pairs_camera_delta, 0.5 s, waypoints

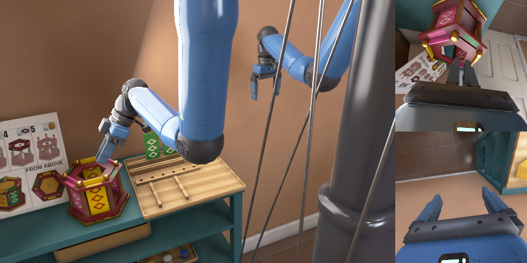R 269 -148 1241, 5 89 44, -91 23 -36, 94. L -283 78 925, -48 85 18, 38 40 -84, 14. Base. Camera 1450, -5 -89 -44

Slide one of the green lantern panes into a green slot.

R: position x=+0 y=+0 z=+1 | L: position x=+70 y=-72 z=+156 rotation rx=+2.0 ry=+1.5 rz=-2.3 grip=+16 | base forward=+0 left=+0 turn_left=+0.0
